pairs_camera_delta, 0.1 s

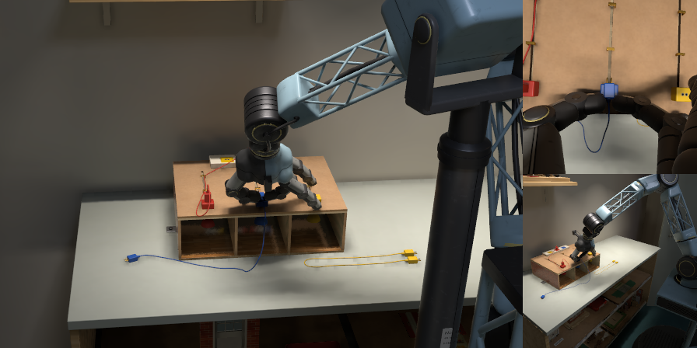R 3 51 1777, -2 57 82, 99 -10 9, 7, tips 0 -17 158, 30 110 168, 0 13 160, -30 110 168. Base. Camera 985, 2 -89 -45

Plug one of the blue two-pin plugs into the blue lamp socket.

position x=+0 y=+1 z=+0 rotation rx=+0.1 ry=+0.3 rz=-0.5 grip=-7 thumb thumb_x=+0 thumb_y=+2 thumb_z=-1 index index_x=+0 index_y=+0 index_z=+0 middle middle_x=+0 middle_y=-4 middle_z=-2 ring ring_x=+0 ring_y=+0 ring_z=+0 | base forward=+0 left=+0 turn_left=+0.0
